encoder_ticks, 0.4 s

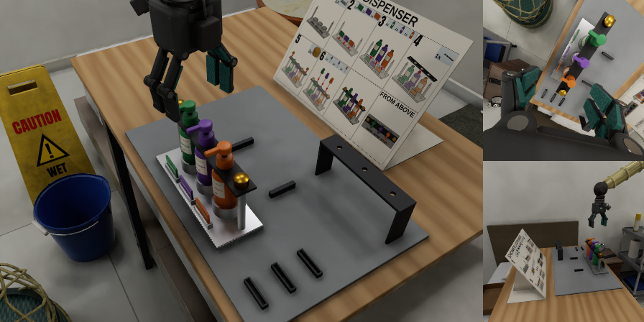R joints 162 5 12 104 -9 -60 78, 686 -157 285, 0 0 -100, 90 44 0, 90. Torso joints 515. Camera 592 -684 653, 22 69 -69, 95 -30 0
3892,2104,2181,3227,1940,1368,2936,90,515

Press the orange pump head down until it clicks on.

done
